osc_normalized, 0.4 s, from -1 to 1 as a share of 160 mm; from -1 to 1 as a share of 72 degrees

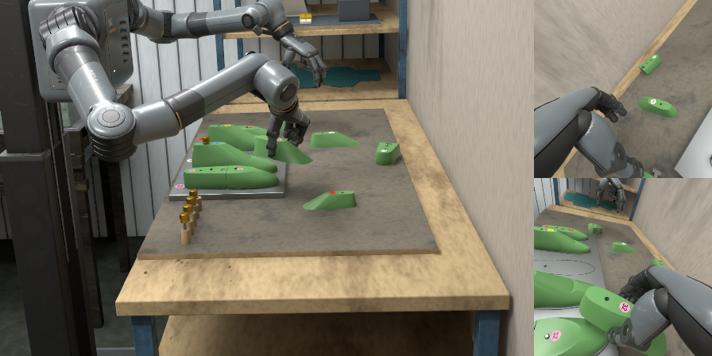R 515 -143 117, -27 19 -94, 55 84 1, 41, tips 16 17 124, 26 72 124, 6 75 125, -13 42 57. L 561 319 170, 0 -1 -100, -94 35 0, 74, tips 17 -1 123, 28 -92 125, 6 -92 125, -13 -40 66. Base. Camera 610 -1866 634, -7 94 -32, 100 6 -4

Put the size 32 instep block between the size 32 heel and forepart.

[-0.671, 0.007, -0.002, -0.003, -0.003, 0.325, 0.46, 0.000, 0.000, 0.000, 0.000, 0.000, 0.000, 0.000, 0.000, 0.000, 0.000, 0.000, 0.000, 0.000, 0.000, 0.000, 0.000, 0.000, 0.000, -0.56, 0.000, 0.000, 0.000, 0.000, 0.000, 0.000, 0.000, 0.000, 0.000, 0.000, 0.000, 0.000, 0.000, 0.000, 0.000]
